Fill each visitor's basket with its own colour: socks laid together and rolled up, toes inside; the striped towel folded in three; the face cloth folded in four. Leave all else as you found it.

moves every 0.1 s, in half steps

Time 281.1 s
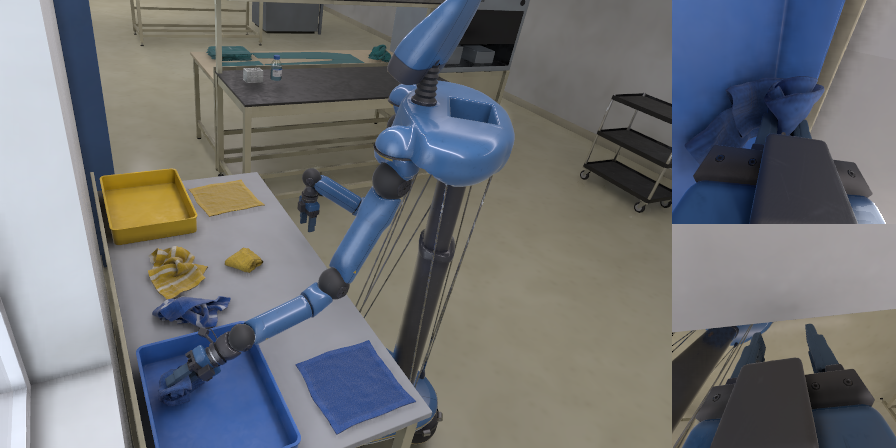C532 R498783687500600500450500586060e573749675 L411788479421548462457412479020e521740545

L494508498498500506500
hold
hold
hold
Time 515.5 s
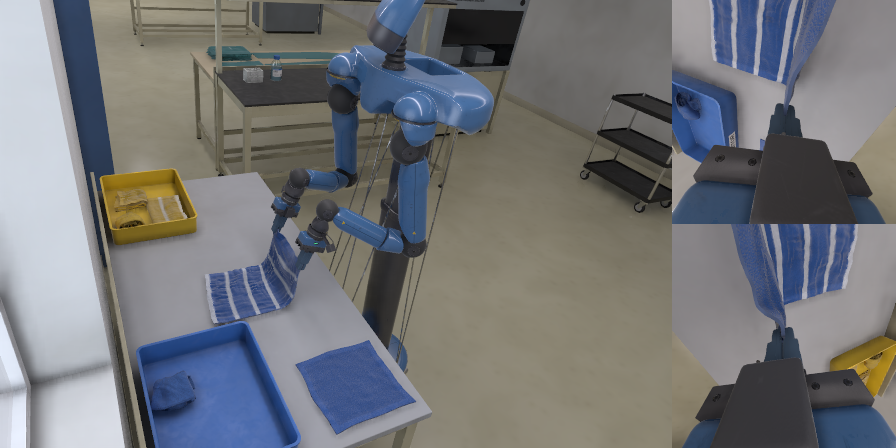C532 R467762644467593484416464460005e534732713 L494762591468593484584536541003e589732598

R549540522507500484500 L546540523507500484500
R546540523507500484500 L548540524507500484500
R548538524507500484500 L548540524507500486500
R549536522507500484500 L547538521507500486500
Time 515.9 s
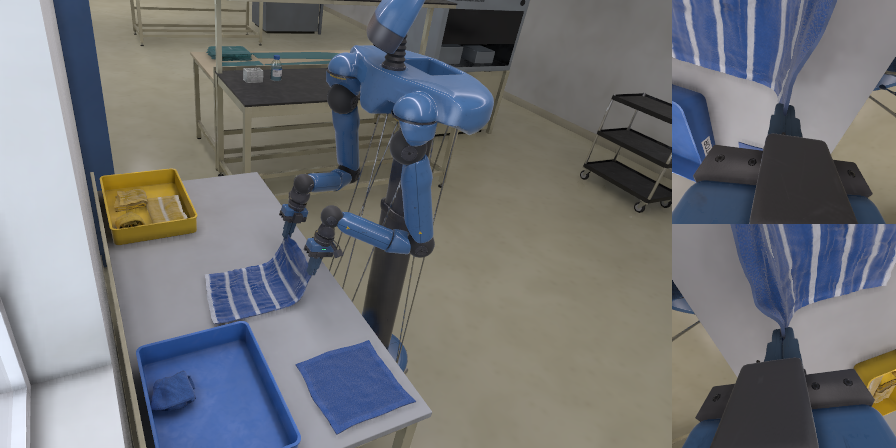C532 R480772650479597490412477458005e537730719 L505773596479597489587523543003e595730597

R539530519505498488500 L539530519507500488500
R527522514505500492500 L527520514505500492500
R514510507502500494500 L514510507502500496500
hold
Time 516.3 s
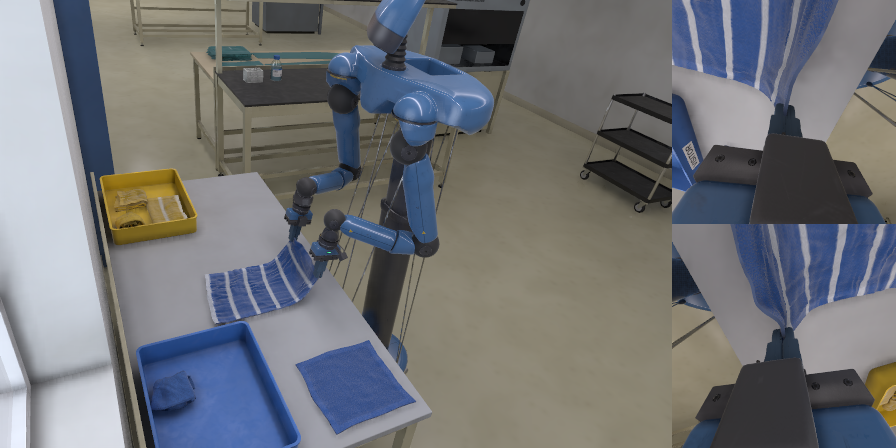C532 R484776652485598492411483457005e538729722 L510776599484598492588518543003e599729596

R500500500
hold
hold
hold
R504502502 L508502503500500498500
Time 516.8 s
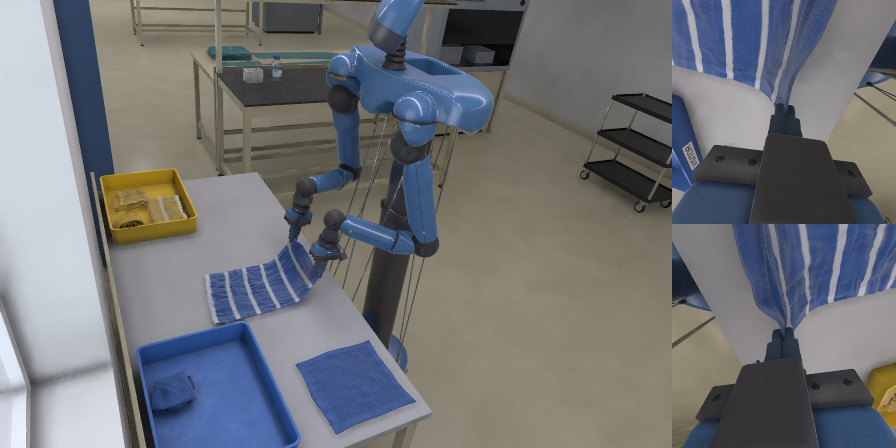C532 R484776652485598492411483457005e539729722 L510776599484598492588518543003e599729596

R510506505502500498500 L516504507502500496500
R517508509502500496500 L523508510502500494500
R521510512502500494500 L527510512502500494500
R523510512503500492500 L531510514504500494500
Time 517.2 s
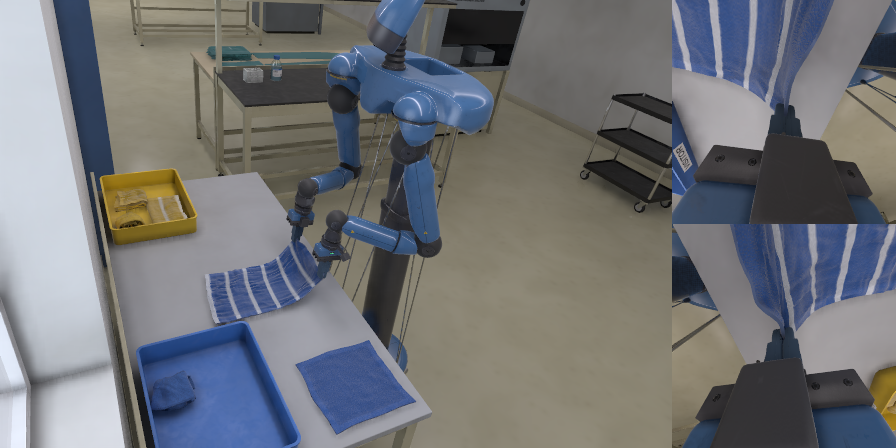C532 R487778654486599493411485457005e539728724 L514778600487599493589515544003e601728595

R523510512505500492500 L531510514505500492500
R523510512505500492500 L531510514503500492500
R521510512503500492500 L531512514503500492500
R517508509502500494500 L525510510
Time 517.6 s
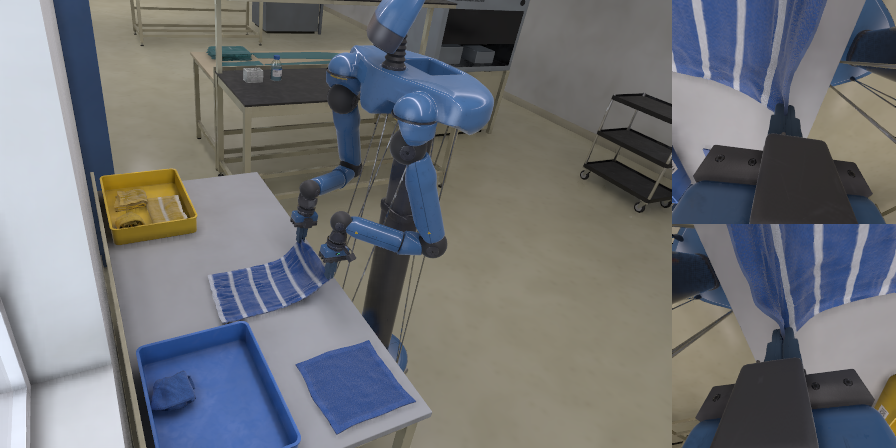C532 R493781656492600496410491457005e540727726 L522781604492600496589509544003e605727592

R514506507502500496500 L518506507502500496500
L510502505
hold
R500500500
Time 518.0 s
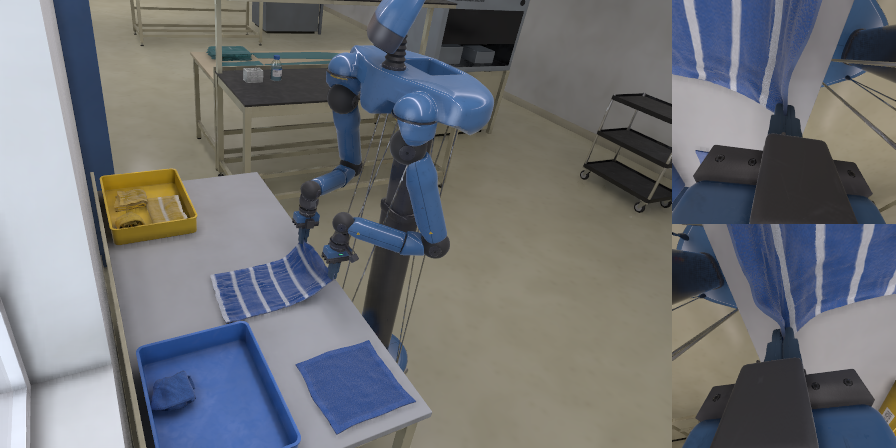C532 R494781657494600497410493457005e540726727 L524781605494600497590507544003e606726591

hold
hold
hold
R496498498500500498500 L492496495502500498500
R492496493502500496500 L483492491502500496500
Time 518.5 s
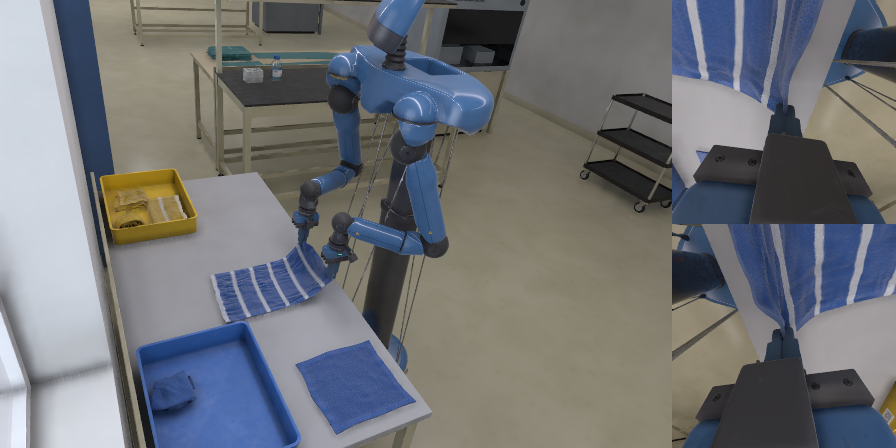C532 R494781657494600497410493457005e540727727 L523781604494600498590506544003e605726592

R485496487502500494500 L473488488502500494500
R479496484503500492500 L463486485502500494500
R477496484505500492500 L459488481503500492500
R477496484504500494500 L459492481503500492500
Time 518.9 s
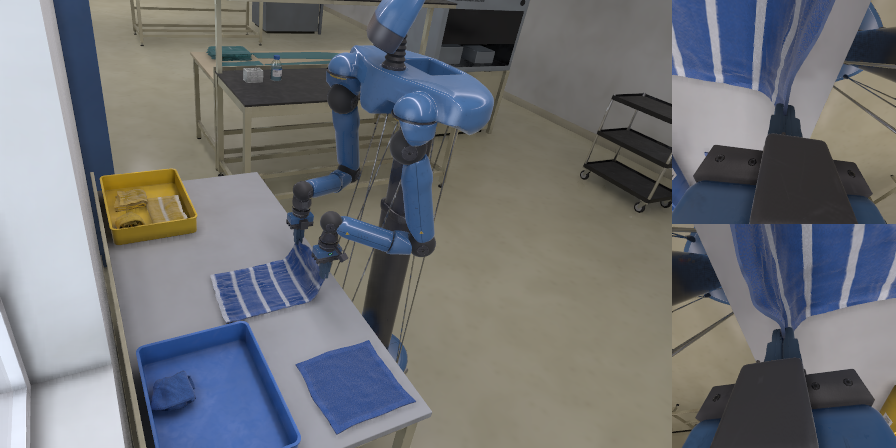C532 R490780654499600499410498457005e537730719 L516779601499600499590502544003e596730597

R473496484504500494500 L459494481502500494500
R471496484502500494500 L461496481502500494500
R469498484503500492500 L461498481502500494500
R467498484503500492500 L459498481502500494500
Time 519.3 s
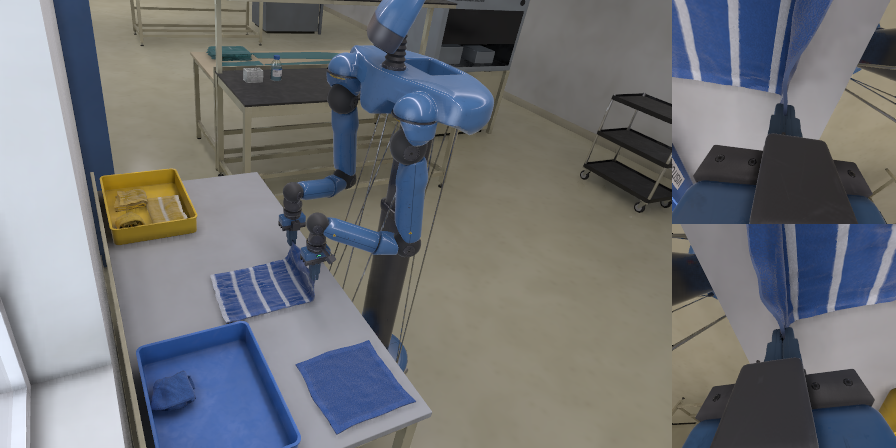C532 R483780650504600502410504457005e533732710 L506778596504600502590496544003e584733599

R465498485504500494500 L459498481502500494500
R467500486504500494500 L459500479504500494500
R467504484502500494500 L461506481505500492500
R467510484502500494500 L461510481503500492500
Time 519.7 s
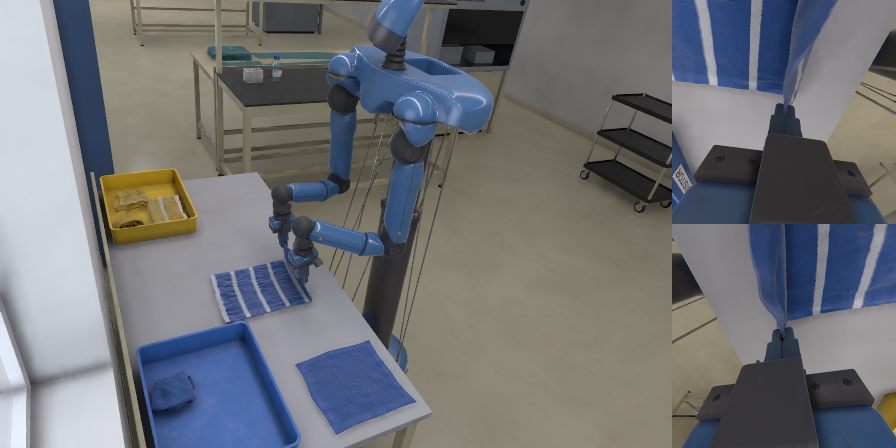C532 R475781647508600504410509457005e526734702 L497779592509600504589490544003e572734599

R467514484505500492500 L461514481502500494500
R467518486505500492500 L463518483502500494500
R469520486503500492500 L465520483505500492500
R471522486505500490500 L467520484505500490500
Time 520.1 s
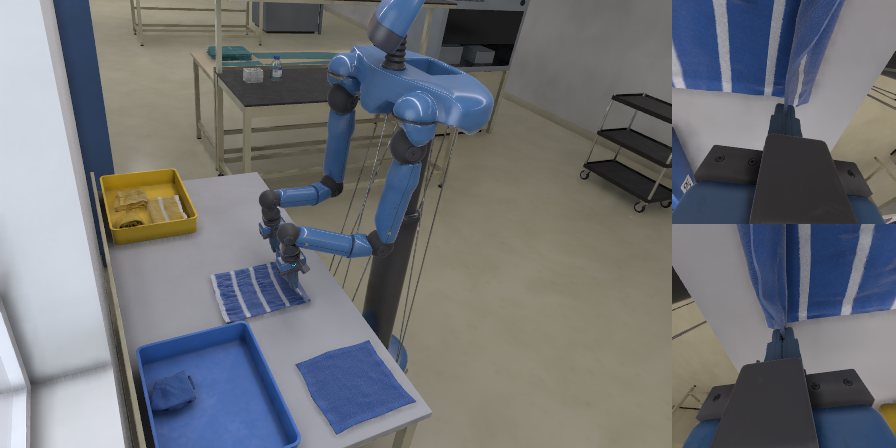C532 R469784644513599506411515457005e519735694 L490782589513599507589485543003e561734598

R473526486507500488500 L469524484505500488500
R473528488507500486500 L469528486505500486500
R475530488505500486500 L471532486507500486500
R477530488505500486500 L473532488507500486500
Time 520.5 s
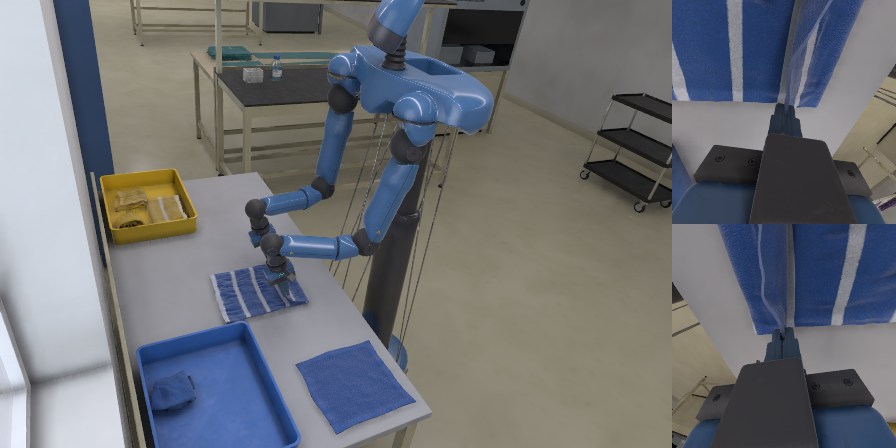C532 R462791640524596511413527458005e510734687 L483789585524596512586473542003e548732595

R479528490507500484500 L477528490507500484500
R481522491509500481500 L481524491509500481500
R484516493512500479500 L483522491510500479500
R484514493512500477500 L484520493510500479500
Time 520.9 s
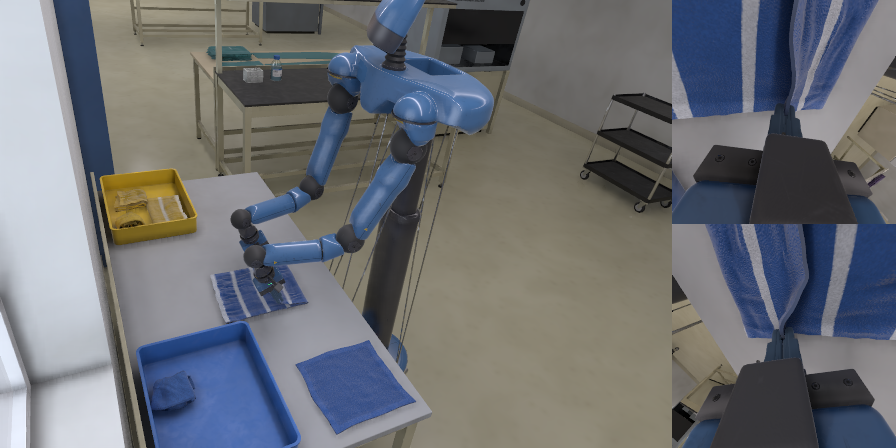C532 R459796639536592518418540460005e499730678 L479794583537591517582459540003e534727591

R486512493512500477500 L486518493512500479500
R488510493510500479500 L488516495512500479500
R492506495507500482500 L492512495509500483500
R494502498507500486500 L496506498505500486500
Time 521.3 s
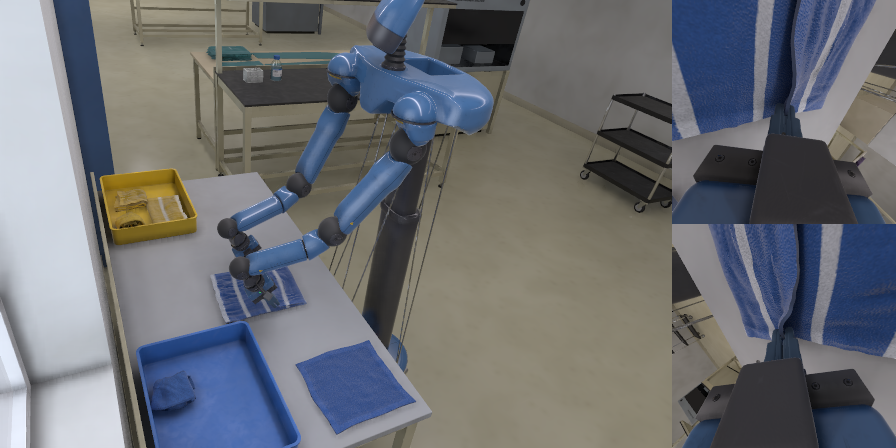C532 R456798637551582525426557464005e487724670 L476798582551582525574443536003e518718586

R498500500 L500502500503500492500
hold
hold
hold
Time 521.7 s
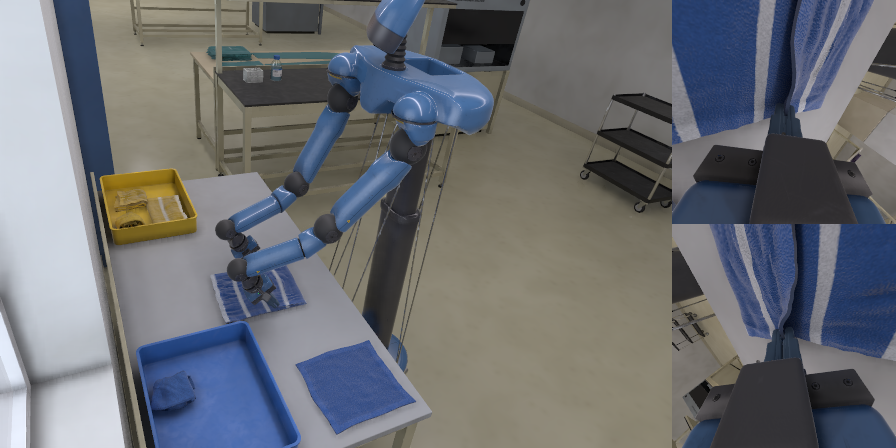C532 R456798637552581526427558465005e485723668 L476798582553581526573442536003e514716585

hold
hold
R500500500500500500509 L500498500500500502510
R500500500498500502510 L500498500
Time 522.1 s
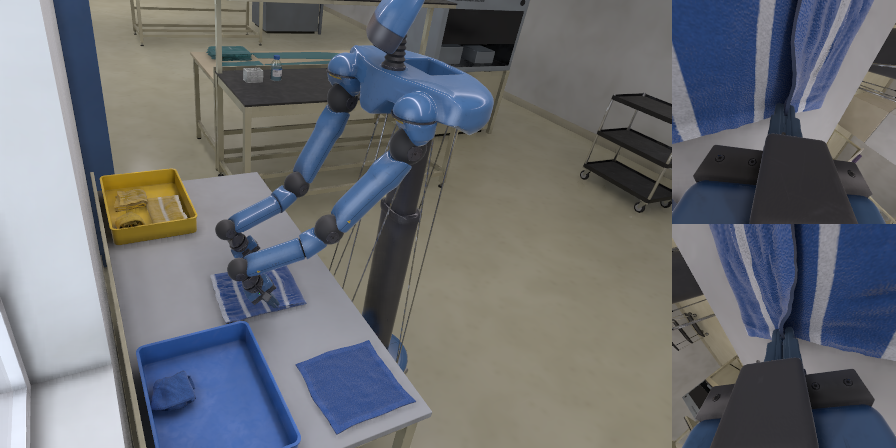C532 R456798637552581525427558465005e485723668 L476798582552581525573442536003e515716585

R500498500498500504508 L500498500498500504500
R500498500498500506516 L500498500498500506518
R498498500498500506500 L500498500498500506500
R496498498497500508510 L496498498495500508504
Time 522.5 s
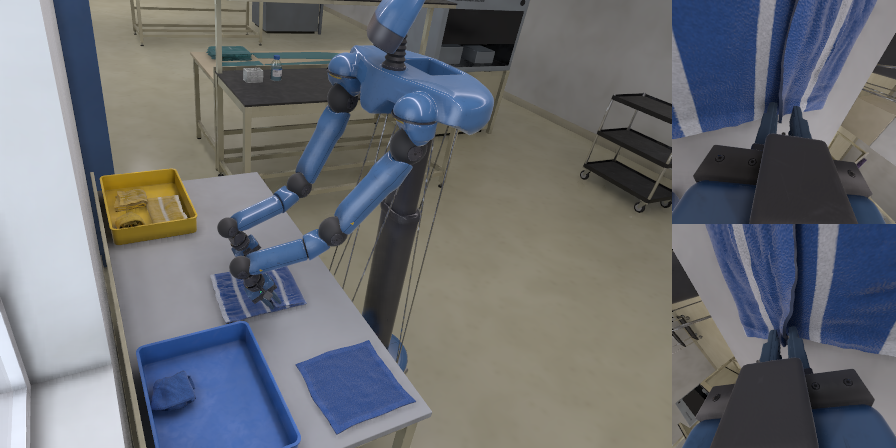C532 R455798637548584524424554463013e487724670 L475798581548584524576446537025e519719586

R492500497493500512500 L492500495493500512500
R488500495491500517516 L488502495493500518504
R482500493490500521500 L482502493490500521500
R479500488490500523500 L479500490488500523500
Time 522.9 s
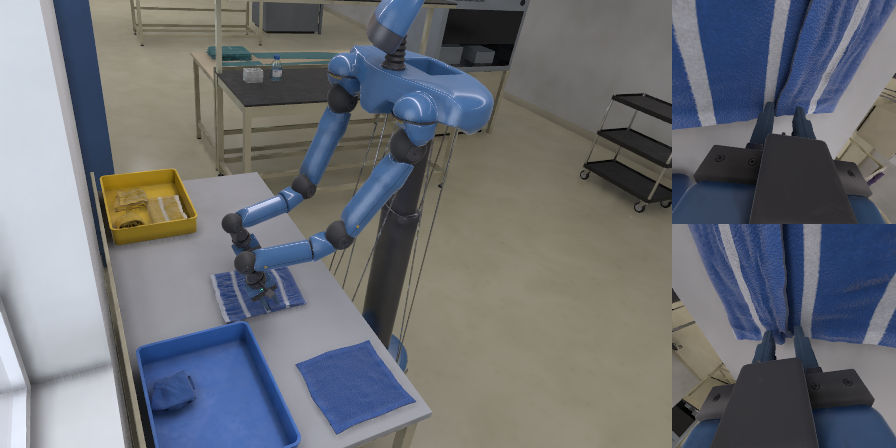C532 R452798636536591518418540460029e492727673 L472798580536592518582460540029e525723588

R477500488488500523500 L477498488488500523500
R477500488488500523500 L477500488488500523500
R477502490488500523500 L475502488488500523500
R475500488488500523505 L475500488490500521506
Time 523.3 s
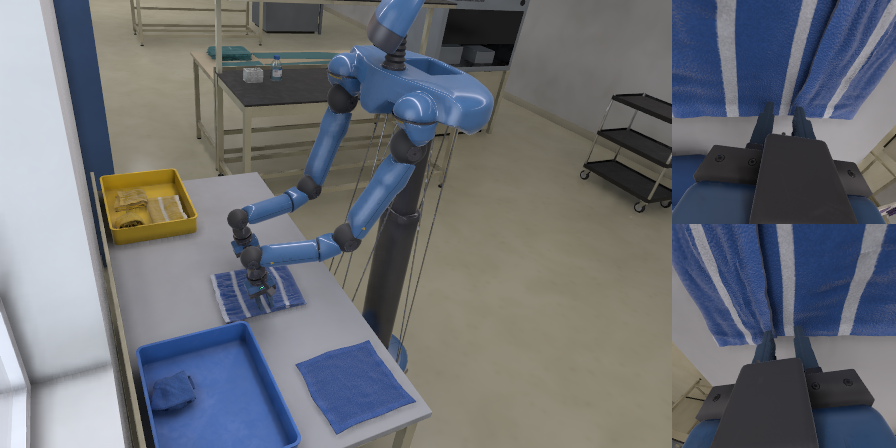C532 R447798633520598509412522457029e497730677 L467798577520598509588478543029e531726590

R471496486490500521500 L473496486490500521500
R465490483493500520513 L469490484491500519513
R458478477491500517500 L461478481491500517500
R452466474491500515504 L457468479493500516516
